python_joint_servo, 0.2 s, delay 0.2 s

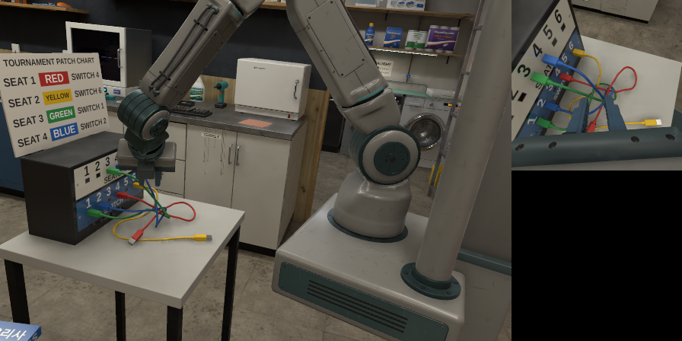R joints -27 31 11 115 -62 52 -44, 513 166 137, 40 -47 -79, -78 -63 -2, 24. Torso joints 545. Base. Camera -46 743 453, 43 -84 -33, -87 -48 10
arm.servo_j([-0.480, 0.546, 0.196, 2.011, -1.074, 0.906, -0.770])
arm.gripper.move(0.024)
torso.move(0.545)
base.move(0.000, 0.000, 0.000)

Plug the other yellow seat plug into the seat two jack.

arm.servo_j([-0.494, 0.683, 0.173, 1.832, -0.754, 1.144, -0.539])
